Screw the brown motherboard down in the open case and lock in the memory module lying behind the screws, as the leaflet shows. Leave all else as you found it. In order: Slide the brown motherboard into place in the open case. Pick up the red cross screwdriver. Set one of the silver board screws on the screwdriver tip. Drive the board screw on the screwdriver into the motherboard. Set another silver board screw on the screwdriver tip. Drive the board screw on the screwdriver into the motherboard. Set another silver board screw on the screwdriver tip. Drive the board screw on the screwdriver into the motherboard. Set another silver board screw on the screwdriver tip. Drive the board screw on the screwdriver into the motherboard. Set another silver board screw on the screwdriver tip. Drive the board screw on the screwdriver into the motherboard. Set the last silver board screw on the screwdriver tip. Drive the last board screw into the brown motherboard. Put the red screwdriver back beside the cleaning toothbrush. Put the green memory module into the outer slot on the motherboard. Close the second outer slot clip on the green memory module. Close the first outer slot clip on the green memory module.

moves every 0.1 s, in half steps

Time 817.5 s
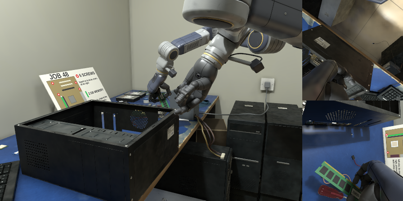C513 R514565522537582544410543496013t517526607i518566608m506544566r490542559l478540553e580485543 L520539398427539444502419441016t515475624i515431626m506457575r490460566l479461559e527483344

R470498462500490500500 B500500477
R470498462500492500500 B500500477
R470498462500492500500 B500500476
R470498462499490502500 B500500476
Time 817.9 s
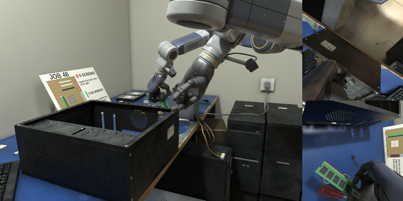C513 R514565522537582544410543496013t517526607i518566608m506544566r490542559l478540553e580487543 L518539406423539450498419441016t515475624i515431626m506457575r490460566l479461559e522483351

R468498461499490502500 B500500476
R468498461502490501500e460504481 B500500476
R469500459502490501500e457500478 B500500475
R469500459500490500500e461504480 B500500475
